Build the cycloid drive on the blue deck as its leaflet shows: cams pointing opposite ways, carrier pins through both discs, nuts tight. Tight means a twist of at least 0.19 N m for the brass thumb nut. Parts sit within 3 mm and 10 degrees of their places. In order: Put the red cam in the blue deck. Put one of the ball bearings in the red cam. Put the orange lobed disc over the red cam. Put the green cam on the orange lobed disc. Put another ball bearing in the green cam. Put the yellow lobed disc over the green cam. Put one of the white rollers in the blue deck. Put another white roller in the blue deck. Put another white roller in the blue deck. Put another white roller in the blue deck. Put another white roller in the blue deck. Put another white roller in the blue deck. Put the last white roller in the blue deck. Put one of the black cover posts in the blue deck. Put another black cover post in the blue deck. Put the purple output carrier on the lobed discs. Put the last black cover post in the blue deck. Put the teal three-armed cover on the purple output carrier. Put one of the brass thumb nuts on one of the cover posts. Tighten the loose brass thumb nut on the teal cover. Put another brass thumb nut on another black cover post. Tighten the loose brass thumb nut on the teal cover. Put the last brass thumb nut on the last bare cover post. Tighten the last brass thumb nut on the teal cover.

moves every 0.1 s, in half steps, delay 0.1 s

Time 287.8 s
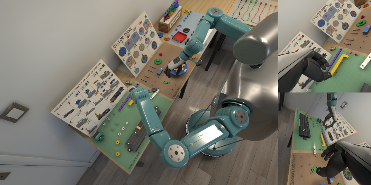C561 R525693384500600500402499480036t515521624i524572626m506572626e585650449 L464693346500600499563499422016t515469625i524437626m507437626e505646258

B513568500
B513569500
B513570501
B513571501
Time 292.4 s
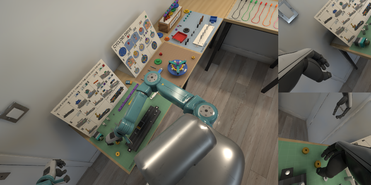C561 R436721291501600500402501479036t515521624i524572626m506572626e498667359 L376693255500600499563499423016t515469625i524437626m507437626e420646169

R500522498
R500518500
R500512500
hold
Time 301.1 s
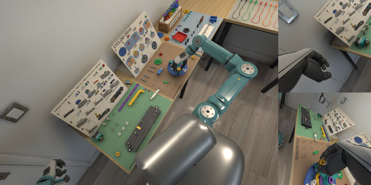C561 R542702405500600500402500480017t515529624i524561625m506561626e607658357 L376693255500600499563499423016t515469625i524437626m507437626e420646169

R500504502
hold
R500506500
R498508498
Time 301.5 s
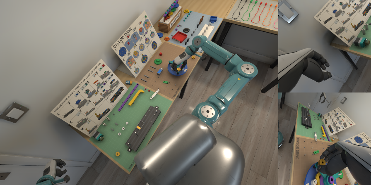C561 R542703405500600500402500480017t515529624i524561625m506561626e607658357 L376693255500600499563499423016t515469625i524437626m507437626e420646169

R500510500
R500510500
R500510500
R500510500
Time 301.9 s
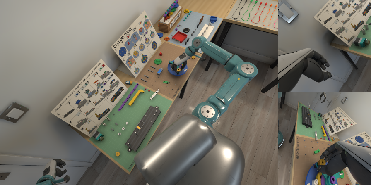C561 R542705405500600500402500480017t515529624i524561625m506561626e607658357 L376693255500600499563499423016t515469625i524437626m507437626e420646169

R500508500
hold
R500500500
hold
hold
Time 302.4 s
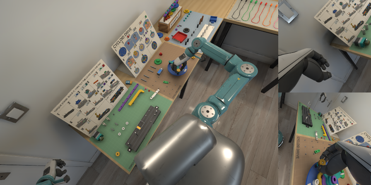C561 R542706405500600500402500480017t515529624i524561625m506561626e607658357 L376693255500600499563499423016t515469625i524437626m507437626e420646169

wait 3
R500500500500520500500t500512497i499495499
R502500500500544500500t500513496i499494498
R502500500500572500500m500494497
R502500502500592500500m500493497
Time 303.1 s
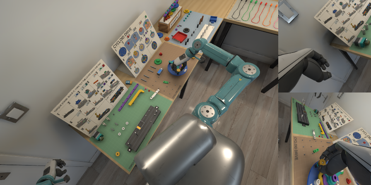C561 R542706405500600500400500501017t514529624i524561625m506562626e611657352 L376693255500600499563499423016t515469625i524437626m507437626e420646169

R502500502500596500500e532472453
R502500500502590500500t503512497
R502500500502588500500e509474480
R502500500500588500500e503494495
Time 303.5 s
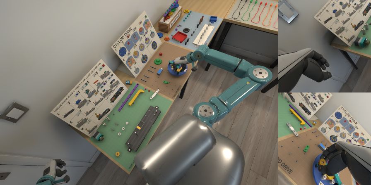C561 R542706405501600500422501563017t514530624i525561625m507562626e616651345 L376693255500600499563499423016t515469625i524437626m507437626e420646169

R502500500500590502500
R502500500500596500500
R502500500500602500500e467510549
R502500500502604498500
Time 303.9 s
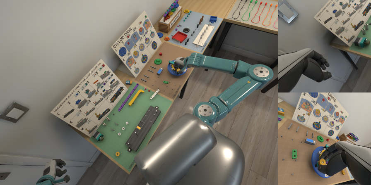C561 R542706405500600499478501598017t515530624i525562625m507562626e612652351 L376693255500600499563499423016t515469625i524437626m507437626e420646169

R502500500502600498500t501508498i499496499m499495498
R502500500500582498500t500502500i500499500m500499500
R502500500500550498500t500499500i500501500m500501500
R500500500500498498500t500499500i500502500m500502500
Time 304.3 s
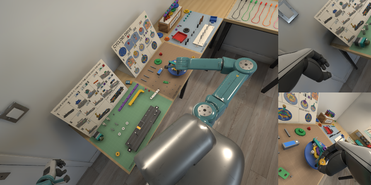C561 R542706405499600500540500592018t514529624i525562626m507563626e602654362 L375693255500600499563499423016t515469625i524437626m507437626e420646169

R500500500500450500500t500499500i500502500m500502500
R500500498500412500500t500498500i500503500m500503500e558490437
R500502498500392500500t500495500i500506500m500506500
R500500500500390500500t500496500i499505500
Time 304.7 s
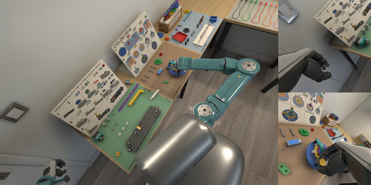C561 R542706405501600499501501600023t514527624i525565626m507566626e611652352 L376693255500600500563499422016t515469625i524437626m507437626e420646169

R502498500500398502500t501498500
R500498500500406502500
R500498502500412502500e508504489
R501498504500414502500
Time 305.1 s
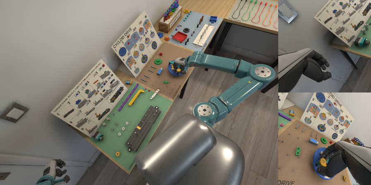C561 R542706405502600499435502576031t515524624i524569626m507570626e616650345 L376693254500600500563499423016t515469625i524437626m507437626e420646169

R498498502500410502500
R500500500500406502500
R498500500500400502500
R498500500500388500500
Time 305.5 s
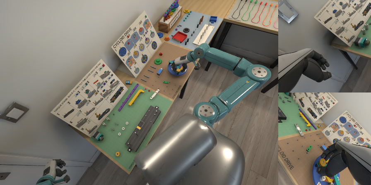C561 R542706405501600500402501520031t515524624i524569626m507570626e612655352 L376693255500600499563499423016t515469625i524437626m507437626e420646169

R500500500500380500500
R500500500500376500500
R500500500500376500500
R498502500500376498500
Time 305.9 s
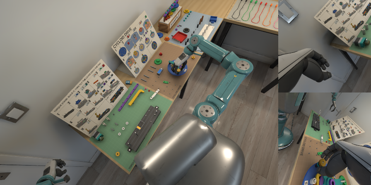C561 R542706405499600500421500439031t515524624i524569626m507570626e596657367 L376693255500600499563499423016t515469625i524437626m507437626e420646169

R498502500502388498500
R500500500502424498500
R502500500499458496500
R502502500499474496500
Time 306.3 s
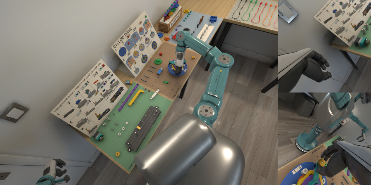C561 R542706405499600500476500403031t515524624i524569626m507570626e584658374 L376693255500600499563499423016t515469625i524437626m507437626e420646169

R500502500502478498500
R500500500502478500500
R500500498500478500500
R500502498500476498500e489496506
